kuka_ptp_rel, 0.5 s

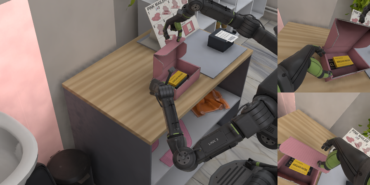R joints 102 2 -65 48 68 -88 41, 621 18 233, -12 13 -98, 99 10 -11, 47, tips 15 16 124, 24 77 125, 6 77 125, -10 40 66, -21 39 59. L joints 36 51 -24 110 69 -59 62, 525 181 76, 7 -77 -63, -99 -14 6, 68, tips 19 -5 125, 25 -89 126, 6 -87 125, -10 -41 60, -21 -40 54. Torso joints 251. Base. Camera -291 1198 1175, 53 -54 -66, -72 -69 -1

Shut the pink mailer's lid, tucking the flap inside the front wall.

R: PTP_REL {A1 -3.74, A2 1.21, A3 0.03, A4 4.17, A5 1.11, A6 -4.03, A7 2.24}
R: GRIP(45.9)
R: SET_thumb({thumb_x -0.9, thumb_y 1.1, thumb_z 0.0})
L: GRIP(67.6)
L: SET_thumb({thumb_x 0.1, thumb_y 1.2, thumb_z 0.0})
L: SET_index({index_x 1.0, index_y -1.8, index_z -0.2})
L: SET_middle({middle_x 0.0, middle_y -1.0, middle_z -0.2})
L: SET_ring({ring_x 0.3, ring_y -0.6, ring_z 2.7})
L: SET_little({little_x -0.7, little_y 0.5, little_z 3.5})
